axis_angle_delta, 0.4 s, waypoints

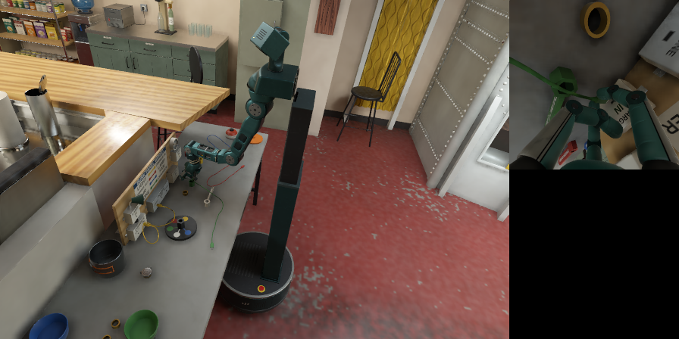R 503 -66 45, 49 1 -87, 87 1 49, 21, tips 0 29 103, 12 7 148, -12 7 147. Base. Camera -126 1289 1269, 12 -78 -61, -97 -21 8

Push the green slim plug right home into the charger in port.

position: 1.1 -0.8 -0.3; rotation: -0.83 -0.44 -0.33 0.4; gripper: 0.6; thumb: 0.0 0.0 0.0; index: -1.3 -0.7 -0.9; middle: 1.3 -0.7 -0.8
